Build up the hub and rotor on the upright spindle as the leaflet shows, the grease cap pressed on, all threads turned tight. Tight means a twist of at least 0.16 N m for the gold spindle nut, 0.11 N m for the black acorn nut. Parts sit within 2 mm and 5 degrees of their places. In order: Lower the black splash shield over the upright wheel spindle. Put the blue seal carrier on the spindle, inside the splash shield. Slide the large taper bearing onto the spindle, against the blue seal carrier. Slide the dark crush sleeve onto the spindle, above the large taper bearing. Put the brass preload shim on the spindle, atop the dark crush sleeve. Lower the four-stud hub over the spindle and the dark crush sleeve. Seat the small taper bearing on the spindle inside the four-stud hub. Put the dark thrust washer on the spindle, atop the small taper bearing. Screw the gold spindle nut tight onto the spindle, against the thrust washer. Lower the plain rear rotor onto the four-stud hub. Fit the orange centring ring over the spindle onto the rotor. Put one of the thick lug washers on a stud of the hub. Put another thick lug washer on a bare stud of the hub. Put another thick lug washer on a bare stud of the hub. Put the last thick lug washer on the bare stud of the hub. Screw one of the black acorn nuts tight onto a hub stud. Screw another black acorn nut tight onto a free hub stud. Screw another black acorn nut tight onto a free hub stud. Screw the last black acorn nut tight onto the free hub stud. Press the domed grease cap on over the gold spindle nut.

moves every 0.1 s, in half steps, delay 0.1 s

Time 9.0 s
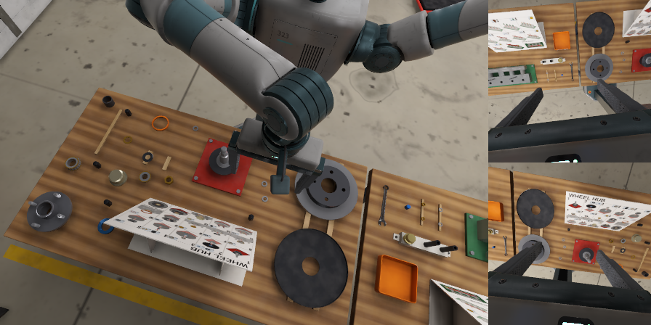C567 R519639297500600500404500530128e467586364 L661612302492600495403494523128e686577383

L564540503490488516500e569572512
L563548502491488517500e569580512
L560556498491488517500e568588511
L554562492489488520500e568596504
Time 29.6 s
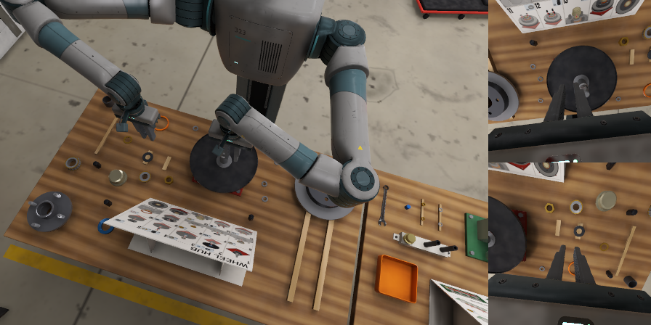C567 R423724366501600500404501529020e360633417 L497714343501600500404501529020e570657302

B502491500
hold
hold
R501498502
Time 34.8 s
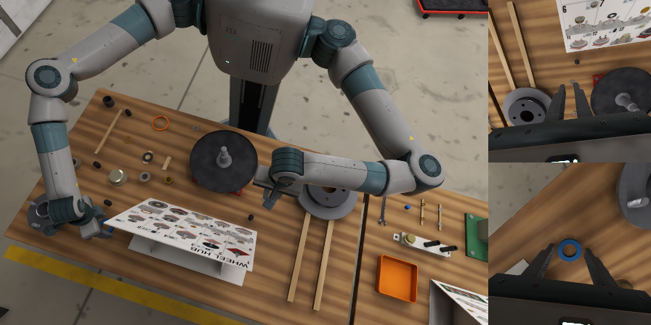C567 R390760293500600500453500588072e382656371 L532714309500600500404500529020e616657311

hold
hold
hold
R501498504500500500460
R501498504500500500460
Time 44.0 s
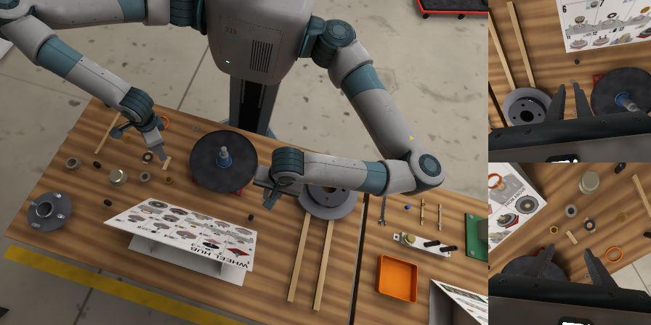C567 R433725353501600500452500588070e366627399 L532714309500600500404500529020e616657311

R356540502e441570608
R356540502e452566602
R356540502
R356540502
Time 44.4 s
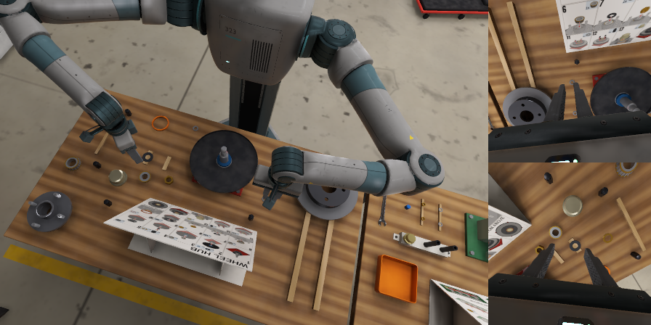C567 R413731353501600500452500588070e359635412 L532714309500600500404500529020e616657311

R356538502
R356538502
R356538502e488524550
R356538502e492520536
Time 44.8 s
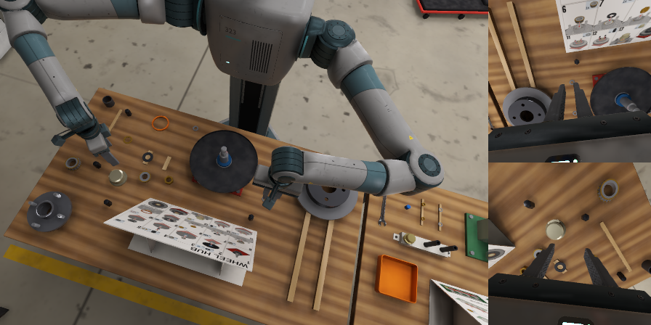C567 R388738353501600501452500588070e354643427 L532714309500600500404500529020e616657311

R358538501e494514529
R358538501e496520516
R368536500
R379532501e498526507
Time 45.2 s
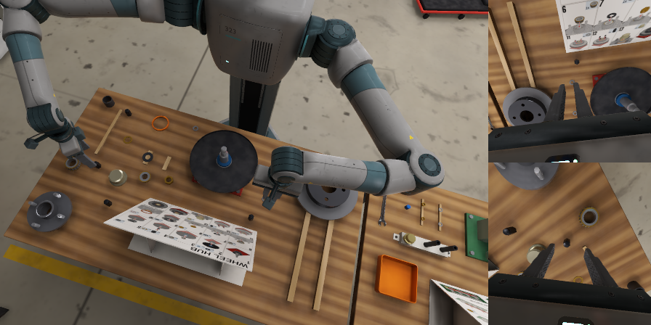C567 R365745353501600501452500588070e353646431 L532714309500600500404500529020e616657311

R400526501e499528502
R421520501e500522494
R451512502
hold
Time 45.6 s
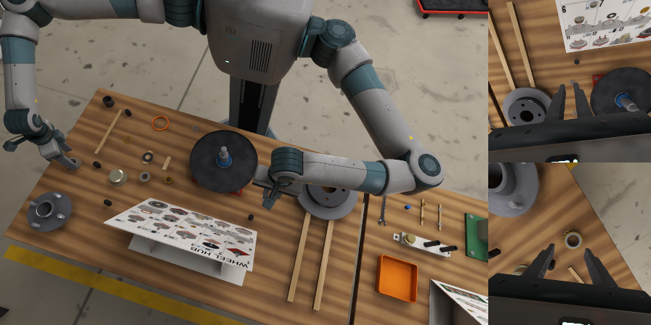C567 R351749353501600500453500588070e353649432 L532714309500600500404500529020e616657311

R492498500
hold
hold
hold
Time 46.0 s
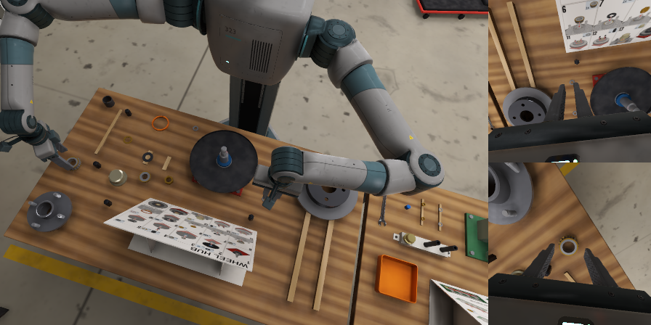C567 R347750353500600500453500588070e353649432 L532714309500600500404500529020e616657311

hold
hold
R504496499
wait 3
R502498501
hold
hold
R505516503
R505534503
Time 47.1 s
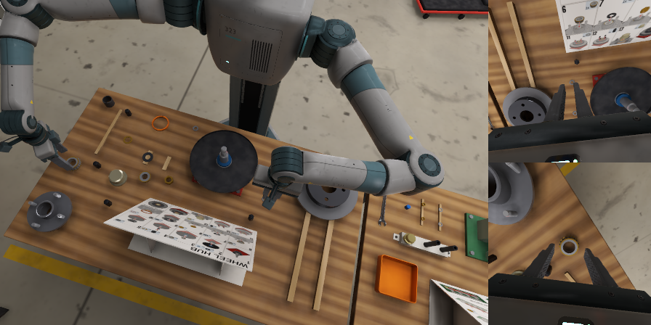C567 R347750353500600500453500588070e353649432 L532714309500600500404500529020e616657311

R507544502
R505542503498500501500
R505534503
R503526503
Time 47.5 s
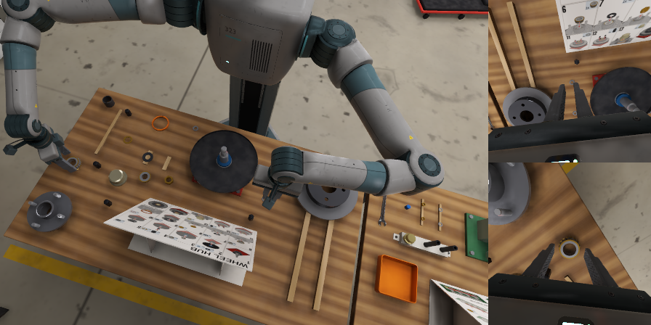C567 R348757353500600500453500588070e353652430 L532714309500600500404500529020e616657311

R502516501
hold
hold
R502498501
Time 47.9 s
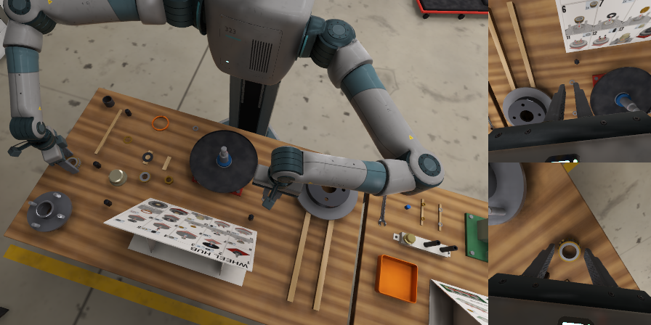C567 R348760353500600500453500588070e353653430 L532714309500600500404500529020e616657311

hold
hold
R502496501500500500460
R502496501500500500460
R502496501500500500460
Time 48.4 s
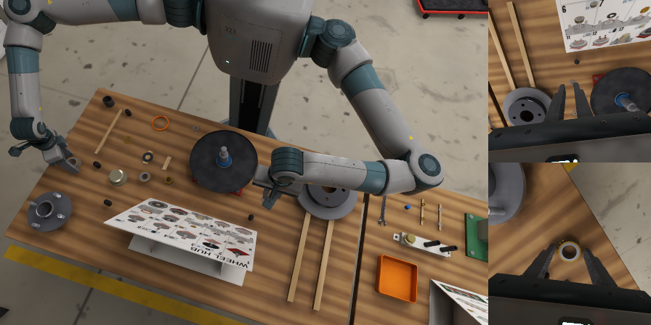C567 R348760353500600499453500588054e353653430 L532714309500600500404500529020e616657311

R502498501500500500490
R507484502500500500490
R513458502500500500490
R534430500
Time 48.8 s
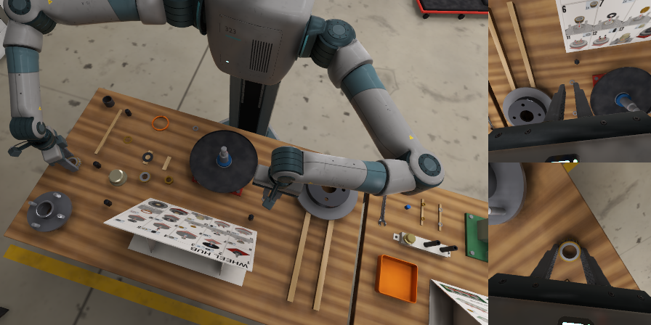C567 R348759353500600500453500588053e353653430 L532714309500600500404500529020e616657311

R563408502e499466517
R592404501
R616410503
R630424502
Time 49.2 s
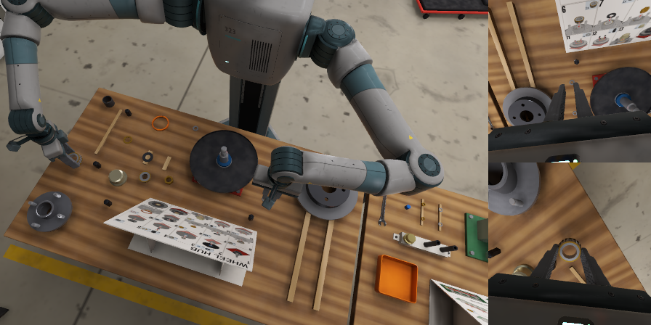C567 R355748353500600499453501588053e353649433 L532714309500600500404500529020e616657311

R639436502
R645444504e506476465
R647450504e506474458
R650454505e510472445
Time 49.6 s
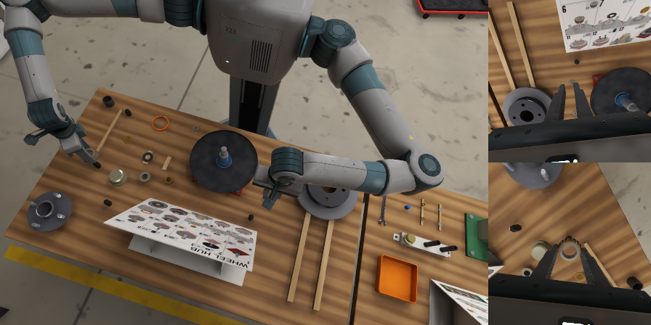C567 R376737353499600499453500588053e353645432 L532714309500600500404500529020e616657311

R650456505e515472433
R649458503e517474424
R649456503e525470411
R647458504e531468403
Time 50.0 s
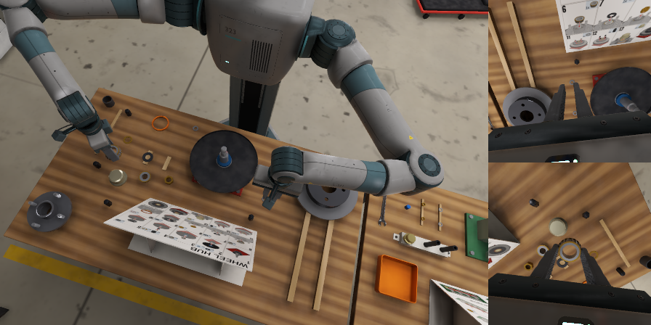C567 R399731353499600499453500588053e355641423 L532714309500600500404500529020e616657311

R648458505e538464397
R650458505e544464391
R650458505499500498500e553462386
R648458505e566462380
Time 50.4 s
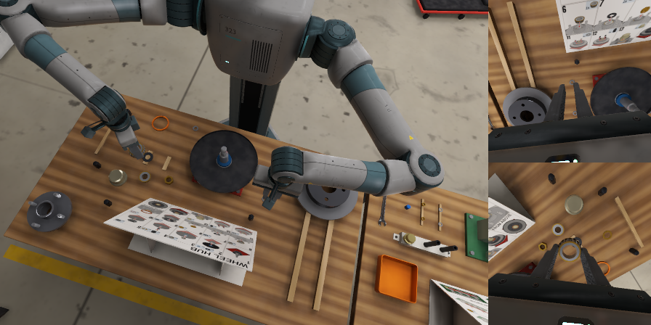C567 R421724353499600499453500588053e360635408 L532714309500600500404500529020e616657311

R647456504e574458379
R647458504e583456379
R647458504e595458379
R648458505e605458383
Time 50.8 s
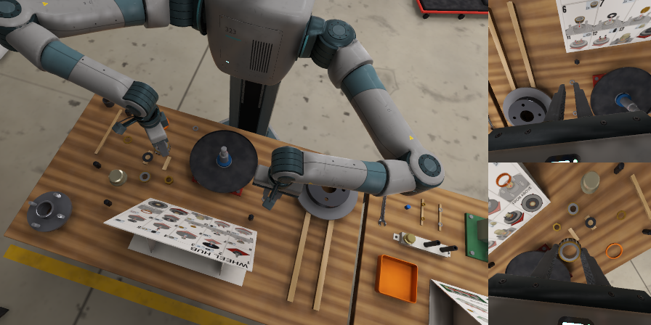C567 R447717353499600499453500588053e374627384 L532714309500600500404500529020e616657311

R648460505e614460386
R648462505e622462392
R650468505e630466398
R643478505e631474408
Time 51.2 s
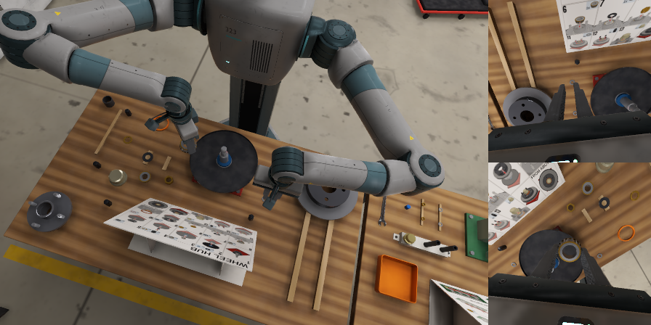C567 R467712353499600499453500588053e388621370 L532714308500600500404500529020e616657311

R635492505e626486418
R610510504e608500434
R581528505
R549532504
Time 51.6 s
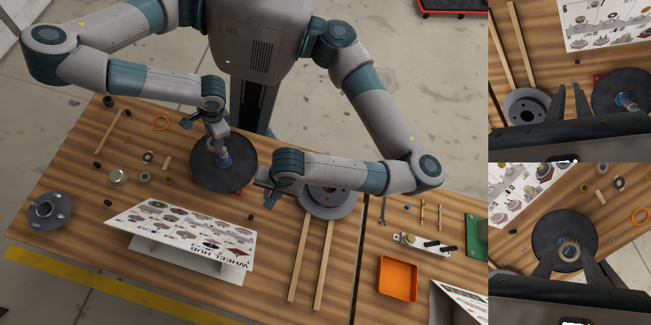C567 R491711353499600499453500588053e412618354 L533714308500600500404500529020e616657311

R522524504
hold
hold
hold
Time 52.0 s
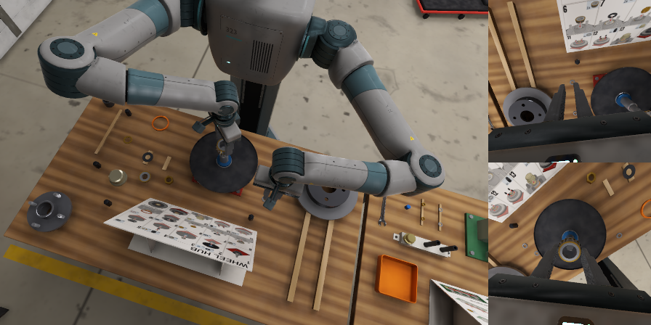C567 R495715353500600499453501588053e415621352 L532714308500600500404500529020e616657311

hold
R501498502
hold
R497498503
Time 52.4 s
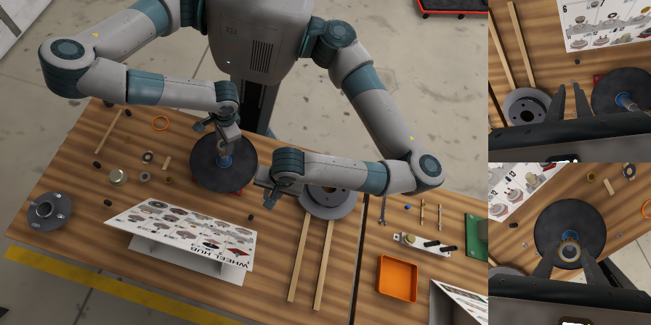C567 R495715353500600499453501588053e415621352 L533714309500600500404500529020e616657311

hold
hold
hold
hold
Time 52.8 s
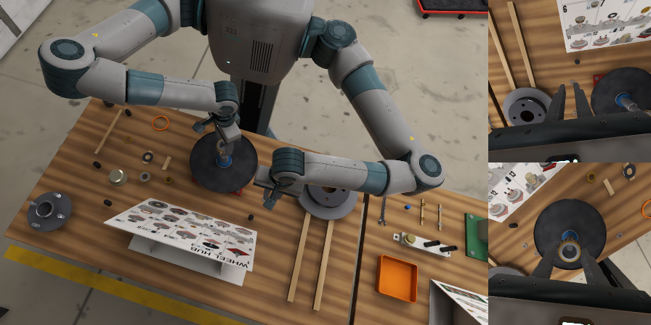C567 R495715354500600499453501588053e415621352 L533714308500600500404500529020e616657311

R497512503
R497526503
R497544505
R497554505
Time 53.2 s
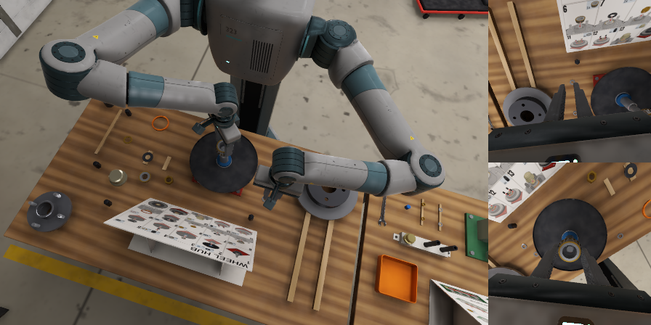C567 R495717354500600499453501588053e415622352 L533714309500600500404500529020e616657311

R497554505
R499548502500500500500
R499536502
R499526502
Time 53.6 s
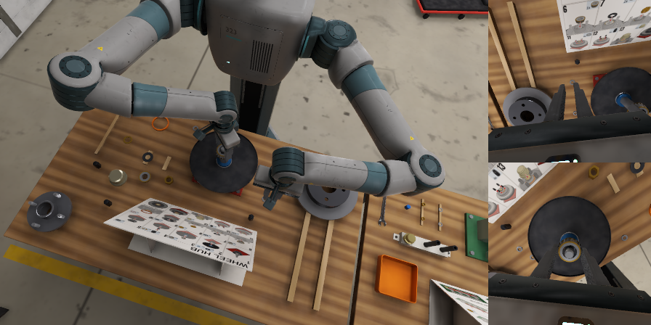C567 R495726354500600500453500588053e415629350 L533714308500600500404500529020e616657311

R499516502
R499512502
R499508502
R499506502
